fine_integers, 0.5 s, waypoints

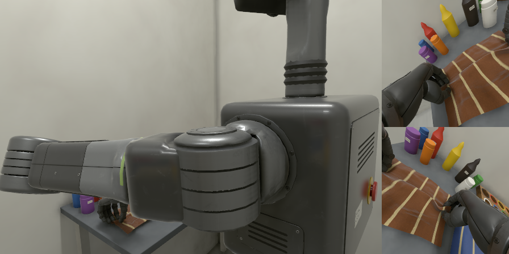R 578 -131 14, 1 6 -100, 99 10 2, 0, tips 17 49 120, 20 60 126, 4 57 124, -13 54 122, -28 55 109. L 565 71 13, 5 -5 -100, -99 -9 -4, 11, tips 16 -37 121, 21 -62 124, 4 -66 124, -13 -66 122, -28 -68 109. Base. Camera -144 422 448, 69 -70 -16, -71 -70 -3
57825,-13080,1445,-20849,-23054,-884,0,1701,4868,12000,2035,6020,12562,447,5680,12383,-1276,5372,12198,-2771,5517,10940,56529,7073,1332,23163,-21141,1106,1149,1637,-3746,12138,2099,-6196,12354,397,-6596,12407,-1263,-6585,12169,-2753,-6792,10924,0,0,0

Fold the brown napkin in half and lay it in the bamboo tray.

57877,-13153,1219,-20852,-23037,-822,0,1877,6711,10945,1975,4144,11820,482,5049,12081,-1277,5411,12200,-2763,5512,10941,57196,7201,1201,23356,-21221,1398,0,1846,-5998,11215,2000,-4931,12005,397,-5726,12211,-1263,-6145,12170,-2733,-6369,10924,9,0,-1
